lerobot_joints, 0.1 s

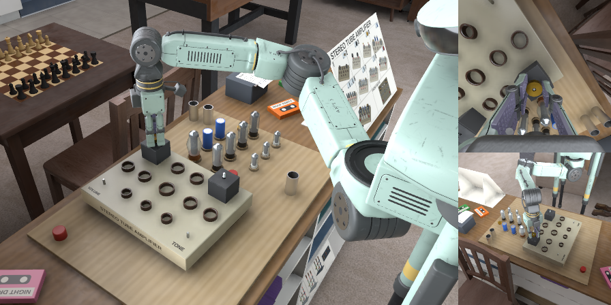R joints 49 105 -85 86 104 -96 -12, 784 -50 135, 0 0 -100, 76 -65 0, 25. Torso joints 603. Base. Camera 170 595 785, 40 -67 -62, -84 -54 4
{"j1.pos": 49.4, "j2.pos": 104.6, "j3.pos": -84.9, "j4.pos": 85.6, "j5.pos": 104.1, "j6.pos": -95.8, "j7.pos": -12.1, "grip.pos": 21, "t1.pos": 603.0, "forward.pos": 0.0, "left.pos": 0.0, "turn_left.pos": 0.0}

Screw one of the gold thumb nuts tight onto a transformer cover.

{"j1.pos": 50.0, "j2.pos": 106.4, "j3.pos": -86.7, "j4.pos": 86.2, "j5.pos": 105.9, "j6.pos": -94.2, "j7.pos": 16.5, "grip.pos": 12, "t1.pos": 603.1, "forward.pos": -0.2, "left.pos": -0.1, "turn_left.pos": 0.0}
